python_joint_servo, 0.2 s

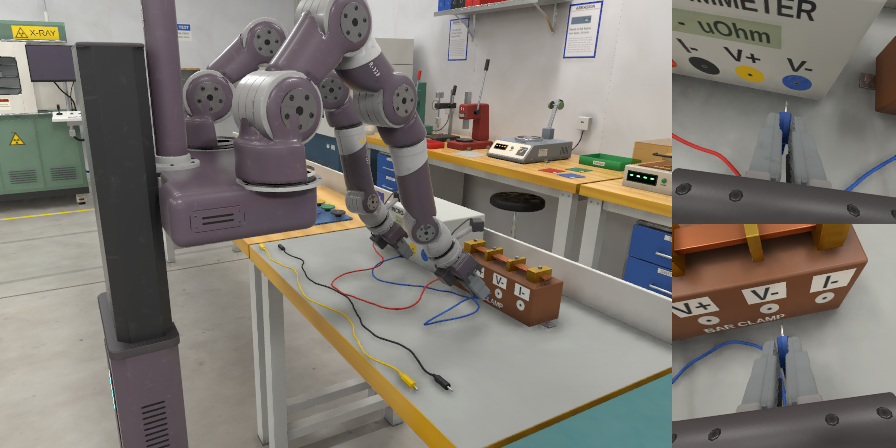R joints -11 41 81 40 -146 27 -22, 536 -151 62, 66 -12 -74, -8 -99 9, 11. L joints -14 48 64 56 -151 33 -17, 541 131 61, 67 10 -73, 4 -99 -11, 12. Torso joints 848. Base. Camera -217 -887 526, 45 84 -30, 88 -47 0
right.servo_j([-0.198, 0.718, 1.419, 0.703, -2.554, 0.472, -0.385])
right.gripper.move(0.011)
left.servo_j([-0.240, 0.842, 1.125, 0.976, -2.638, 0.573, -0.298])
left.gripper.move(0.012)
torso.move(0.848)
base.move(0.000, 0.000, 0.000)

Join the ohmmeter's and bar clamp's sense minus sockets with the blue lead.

right.servo_j([-0.185, 0.775, 1.400, 0.645, -2.629, 0.444, -0.370])
right.gripper.move(0.000)
left.servo_j([-0.225, 0.890, 1.104, 0.925, -2.708, 0.538, -0.291])
left.gripper.move(0.000)
